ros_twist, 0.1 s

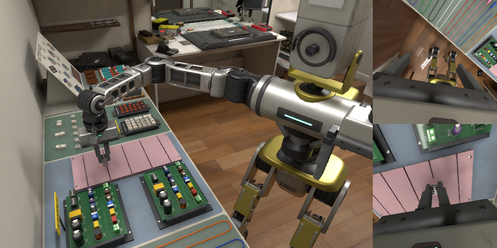R 432 -466 56, 0 -1 -100, 91 -42 0, 15. L 361 180 327, 0 0 -100, 0 -100 0, 110. Base. Camera 742 162 639, -62 -54 -57, -66 75 0

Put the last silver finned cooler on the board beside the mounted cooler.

right_twist: {linear: {x: -0.103, y: 0.199, z: 0.013}, angular: {x: 0.00, y: 0.00, z: 0.00}}
right_gripper: {position: 0.000}
left_twist: {linear: {x: 0.000, y: 0.000, z: 0.000}, angular: {x: 0.00, y: 0.00, z: 0.00}}
left_gripper: {position: 0.110}
cmd_vel: {linear: {x: 0.000, y: 0.000}, angular: {z: 0.00}}
